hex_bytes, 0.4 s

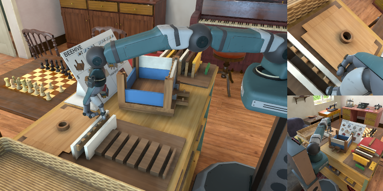R -160 524 684, 46 85 -24, -80 52 29, 16, tips 15 42 124, 23 71 96, 5 74 102. Base. Camera 611, 0 53 85, 100 0 0

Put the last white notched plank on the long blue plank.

7EA8A0921800800800D5B800800800800800800800800800800800800
